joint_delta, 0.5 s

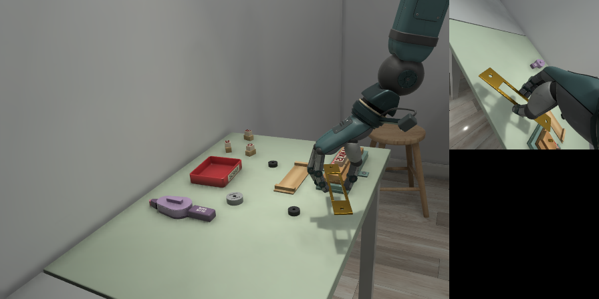R joints 49 24 142 -23 3, 339 -297 85, 2 2 -100, 63 -78 0, 26, tips 15 25 124, 21 66 125, 4 66 126. Torso joints 652. Base. Camera 960 70 473, -62 -68 -39, -71 70 -10

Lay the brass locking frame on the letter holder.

R503500500501498485t501526491i499483495m500492497 B476502411
